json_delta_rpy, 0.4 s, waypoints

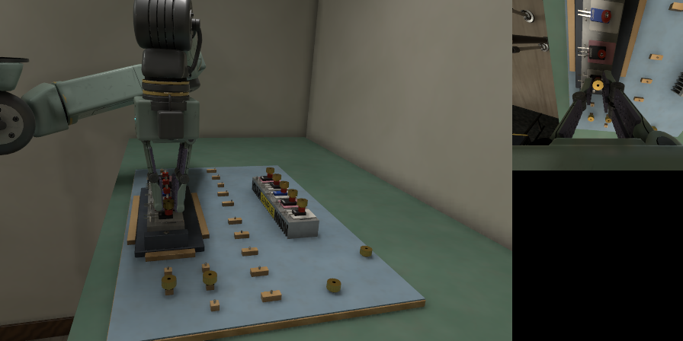R 420 -302 87, -1 0 -100, 96 -27 -1, 15. Base. Camera 214 -783 292, 58 76 -29, 80 -60 5

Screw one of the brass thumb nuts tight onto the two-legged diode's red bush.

{"arm": {"position": {"x": 0.0, "y": -0.3, "z": 0.3}, "rotation": {"roll": -0.1, "pitch": -0.1, "yaw": 0.0}, "grip": 0.21}, "base": {"forward": -0.5, "left": 0.1, "turn_left": 0.0}}
